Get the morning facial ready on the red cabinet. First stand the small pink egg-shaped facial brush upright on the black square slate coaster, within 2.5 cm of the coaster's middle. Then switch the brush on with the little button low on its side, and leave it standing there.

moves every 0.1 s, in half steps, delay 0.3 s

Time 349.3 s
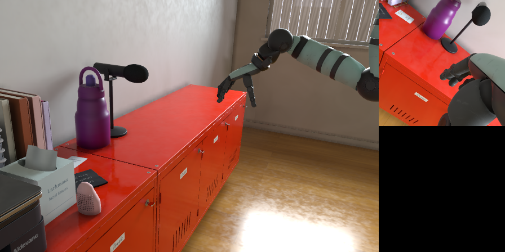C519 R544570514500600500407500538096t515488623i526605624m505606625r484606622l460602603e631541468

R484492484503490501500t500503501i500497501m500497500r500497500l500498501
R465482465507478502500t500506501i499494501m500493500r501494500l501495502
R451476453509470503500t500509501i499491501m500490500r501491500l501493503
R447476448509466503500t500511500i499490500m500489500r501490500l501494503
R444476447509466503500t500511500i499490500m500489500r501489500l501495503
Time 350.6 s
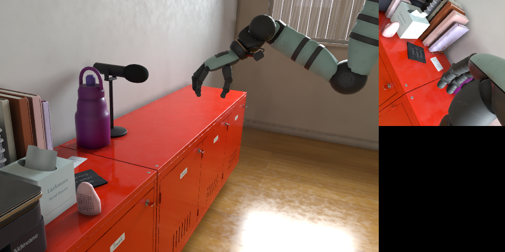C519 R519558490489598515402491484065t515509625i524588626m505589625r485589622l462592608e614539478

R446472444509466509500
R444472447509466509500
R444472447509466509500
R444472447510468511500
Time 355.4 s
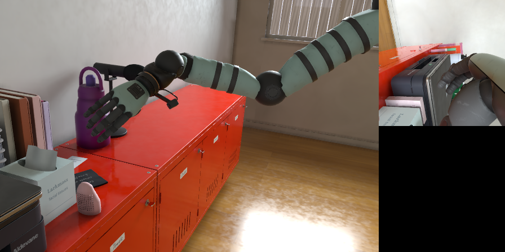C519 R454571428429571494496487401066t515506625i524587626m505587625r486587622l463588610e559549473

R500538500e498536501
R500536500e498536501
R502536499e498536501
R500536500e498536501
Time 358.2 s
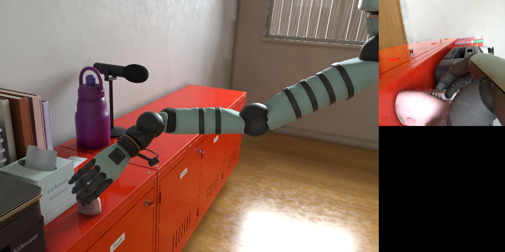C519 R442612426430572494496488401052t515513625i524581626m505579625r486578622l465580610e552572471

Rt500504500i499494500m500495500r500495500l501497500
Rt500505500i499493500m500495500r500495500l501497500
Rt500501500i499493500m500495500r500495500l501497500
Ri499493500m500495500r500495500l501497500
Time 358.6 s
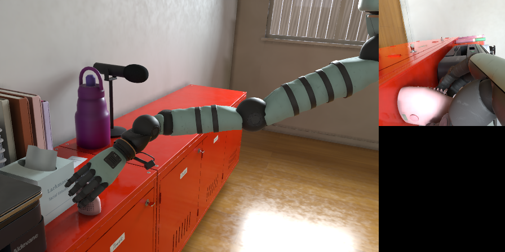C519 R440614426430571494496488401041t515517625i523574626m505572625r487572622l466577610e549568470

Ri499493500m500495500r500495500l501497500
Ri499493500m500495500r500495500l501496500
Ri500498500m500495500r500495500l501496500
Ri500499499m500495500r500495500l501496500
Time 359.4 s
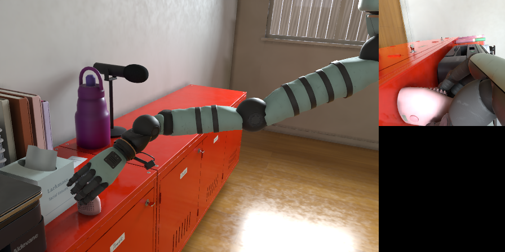C519 R440614426430571494496488401030t515517625i522564626m505560626r488560622l468568610e549568470

Rt501518497i499491498m500498498
Rt501518497m500496498
Rt502518497i499489497m500494498r500499500l501498499
R501496502
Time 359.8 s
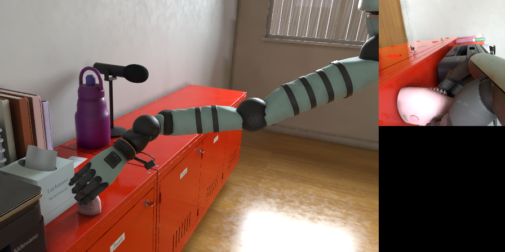C519 R440614426430571494496488401028t515519625i522563626m505560626r489555622l469559610e549568470

R506478513l500499500
R511460526500504500500
R517466545500514500500
R523478558500522500500
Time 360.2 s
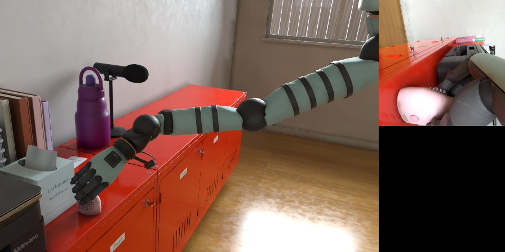C519 R440613426430571494496488401027t515520625i522563626m505560626r489554622l470555609e549568470

R514490573500530500500
R490496585500534500500
R460498583500532500500
R437500576500530500500
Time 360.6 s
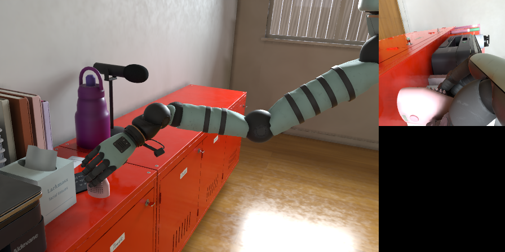C519 R444606438430571503483488402027t515520625i522563626m505560626r489554622l470555610e556578474

R430500561502526499500
R439504550502520499500
R453510535501512502500
R466516524
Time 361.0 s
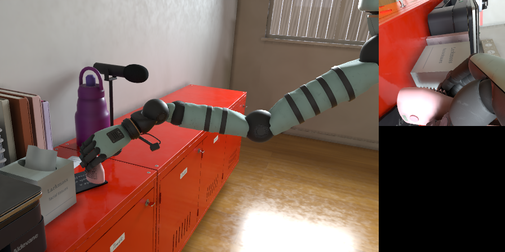C519 R434607456433572520460488409027t515520625i522563626m505560626r489554622l470555610e557579477

R483514512
hold
hold
hold
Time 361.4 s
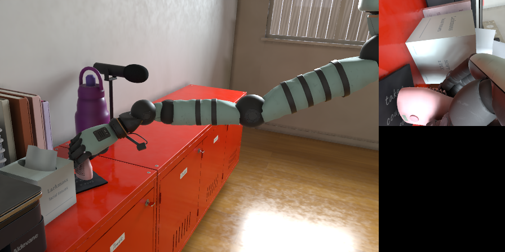C519 R425609464435572525453488412027t515520625i522563626m505560626r489554622l470555610e550568478

hold
hold
R500506500
R500512500
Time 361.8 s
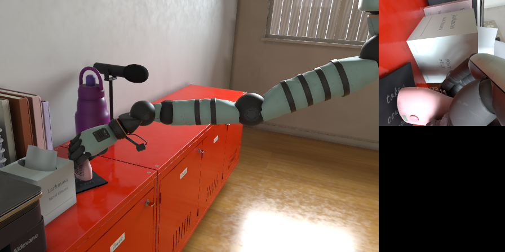C519 R425610464435571525453488412027t515520625i522563626m505560626r489554622l470555610e549567478

R498514501
R500512500
R500506500
hold
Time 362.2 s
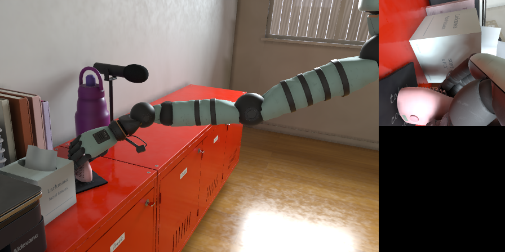C519 R425611464435571525453488412027t515520625i522563626m505560626r489554622l470555610e549567478

hold
Rt501509499i500495499m500497499
Rt501500500i500500501m500499500
Rt500499500i500501500m500501500r500501500l500501500
hold
Rt500499500i500501499m500501500r500502500l500502500
Ri500501500m500502500r500502500l500502500
Rt500496500i501505500m500506500r499506500l499505500
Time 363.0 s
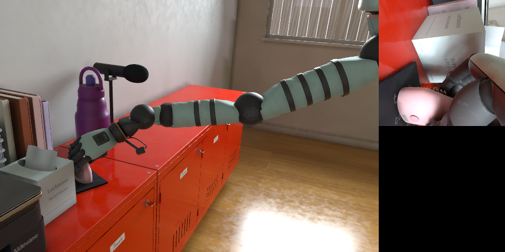C519 R425612464435571525453488412029t515518625i522564627m505560626r489554622l470555610e549566478

Rt501495499i501511499m500512499r499509500l498511500
Rt501494499i501512499m500514499r499513500l497516500
Rt500493499i501511499m500514499r499515500l497516500
Ri501508500m500510500r498518500l497513500
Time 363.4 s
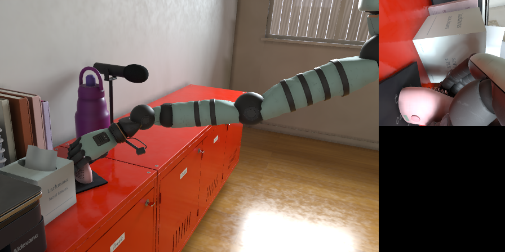C519 R425613464435572525453488412035t514516625i522567626m505565626r488559622l469559610e549566478

Rt500497500r499512500l498510500
Rt500500501i500502500r499507500
Rt500502501
R504506499t500503500
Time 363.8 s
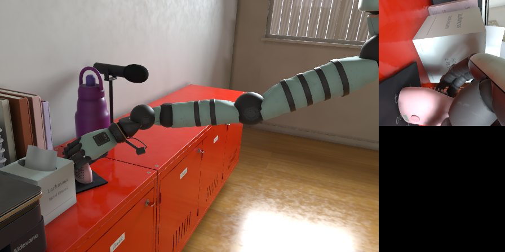C519 R425613464435572525453488412057t515508624i524581625m505581625r486578622l465578610e549566478

R510514499500498500500t500503500
R514520497
R512518498501498502500
R508514497
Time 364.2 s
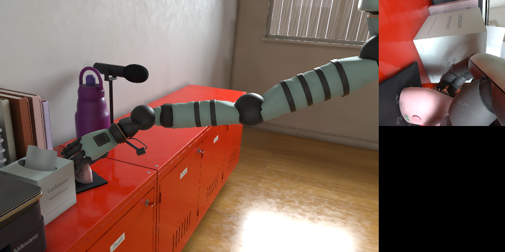C519 R425613464435571525453488412057t515510625i524582625m505582625r486582622l465582610e549567478

R504506501500498500500
hold
hold
hold
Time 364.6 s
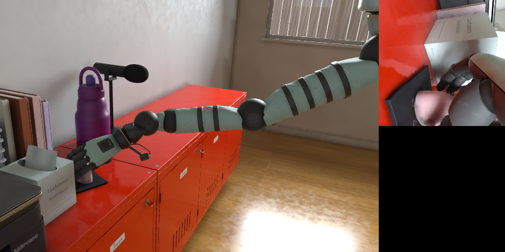C519 R428617463434571524455488412055t515512625i524582625m505582625r486582622l465582610e551571478

Rt502514500i499494501m500495501r501494500
Rt502512501i500496501m500496502r500496502
Rt502511501i500496501m500496502r500496501
Rt502511500i500496501m500496501r500496501
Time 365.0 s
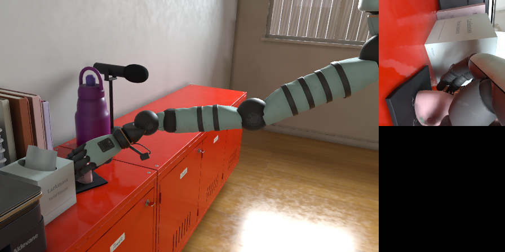C519 R428617463434571524455488411055t515512625i524582625m505582625r486582622l465582610e551570478

Rt502514499m500496501r500495501
Rt502516497i500496500m500496501r500495501
Rt502517497i500496501m500496501r500495500
Rt502517496m500496501r501494500
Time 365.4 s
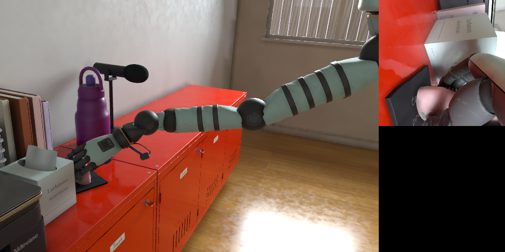C519 R428617464434571524455488411036t517526626i523577627m505576628r487576623l465582610e551570478

Rm500495501r501493499
Rm500494500
hold
hold
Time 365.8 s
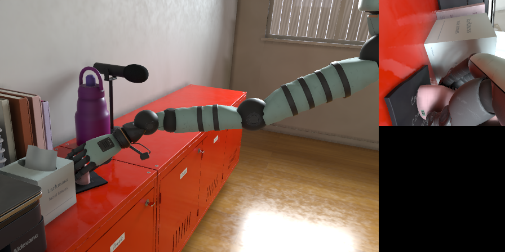C519 R428617464434571524455488411033t518530626i523578628m505577630r487573625l465582610e551570478

Rt500508499i500497500m500497500r500497500
Rt499500500i500501500m500500501r500500501
Rt500499500m500501500r500501500l500501500
hold
Rt501500500i500501500m500501499r500501499l500502500
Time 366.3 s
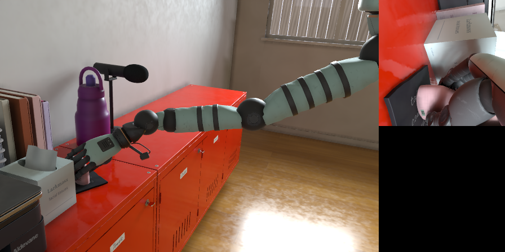C519 R428617464434571524455488411033t518529626i523578628m505577631r487573625l465582610e551570478

Rt501500499i500502499m500502499r500501499
Rt500496499i500504499m500505499r500505499l499504500
Rt498493498i500500498m500501497r500505498l498507498
Rt497491498i500498498m500499496r500504498l498509497
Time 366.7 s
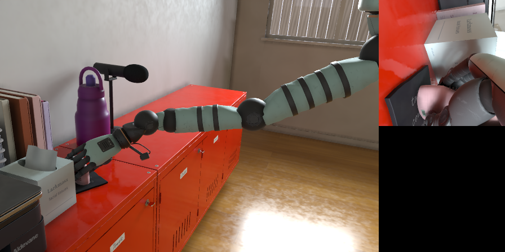C519 R428617464434571524455488411037t518527626i523579628m505578630r487575625l464584610e551570478

Rt497491499i500498498m500500496r500504498l498508497
Rt498491500i500502499m500504498r499505499
Rt499491500i501506499m500507499r499508500l498510496
Rt500490500i501508500m500509500r499509500l498508496
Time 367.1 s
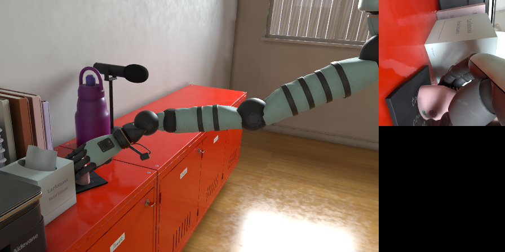C519 R428617463434571524455488411045t516520624i523579626m505579627r486580622l463590609e551570478

Rt500491500i501508500r499507500
Rr500503500
Ri500502500m500501500
Rr500499500
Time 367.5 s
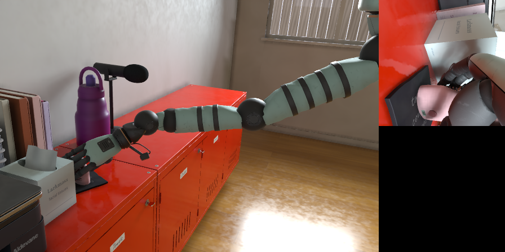C519 R428617464434571524455488411063t515508624i524586625m505588625r485589622l461600604e551570478

hold
R507492496
R520478489
R536464482l500499501
R549450477
